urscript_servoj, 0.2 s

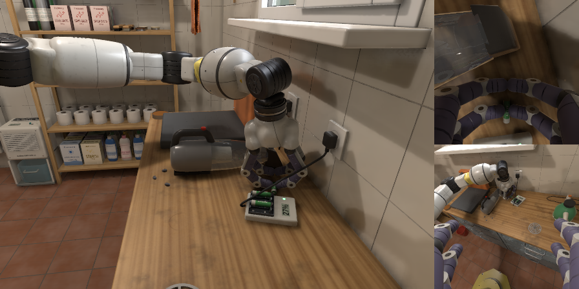R joints 89 24 -44 115 -84 82 -61, 530 66 470, 16 76 -63, 92 -34 -18, 202, tips 29 -117 235, 29 116 235, -29 116 235, -29 -116 235. L joints 73 66 -69 91 -109 97 45, 715 730 8, 6 21 -98, 91 38 14, 0, tips 30 12 210, 29 -10 210, -29 -15 211, -29 16 212. Torso joints 591. Camera 977 36 476, -51 74 -43, 82 58 1
servoj([1.5527, 0.4206, -0.7751, 2.0115, -1.4676, 1.4259, -1.0587]) # right
rq_move(0) # right
set_thumb([0.029, -0.117, 0.235]) # right
set_index([0.029, 0.116, 0.235]) # right
set_middle([-0.029, 0.116, 0.235]) # right
set_ring([-0.029, -0.116, 0.235]) # right
servoj([1.2785, 1.1599, -1.2022, 1.5903, -1.9066, 1.6965, 0.7875]) # left
rq_move(255) # left
set_thumb([0.030, 0.012, 0.210]) # left
set_index([0.029, -0.010, 0.210]) # left
set_middle([-0.029, -0.015, 0.211]) # left
set_ring([-0.029, 0.016, 0.212]) # left
set_torso([0.591])

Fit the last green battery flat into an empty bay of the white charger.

servoj([1.2845, 1.1639, -1.1983, 1.5994, -1.9032, 1.7078, 0.7905]) # left
set_thumb([0.030, 0.011, 0.210]) # left
set_index([0.029, -0.008, 0.209]) # left
set_middle([-0.029, -0.012, 0.209]) # left
set_ring([-0.029, 0.012, 0.210]) # left
